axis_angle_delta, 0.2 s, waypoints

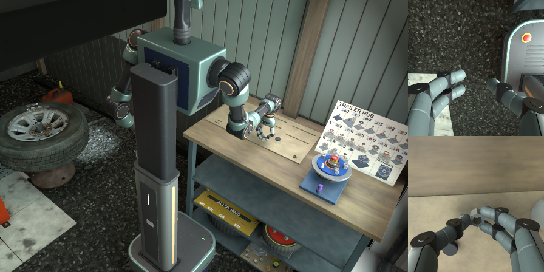R 515 -218 892, 0 0 -100, -3 100 0, 11, tips 0 -15 145, 12 14 146, -12 12 146. L 105 331 658, -2 12 -99, -8 -99 -12, 30, tips 0 24 145, 12 -23 147, -12 -23 147. Base. Camera -887 -794 2028, 64 45 -62, 61 -79 6

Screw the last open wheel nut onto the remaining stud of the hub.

right position: -1.5 -4.6 2.3; rotation: 0.61 0.37 0.70 0.7; gripper: 0.0; thumb: 0.0 0.7 -0.2; index: 0.0 -0.6 -0.2; middle: 0.0 -0.5 -0.2
left position: 0.0 0.0 0.0; rotation: 0.80 -0.60 0.01 0.1; gripper: 3.0; thumb: 0.0 0.0 0.0; index: 0.0 0.0 0.0; middle: 0.0 0.0 0.0
base: 0.0 0.0 0.0
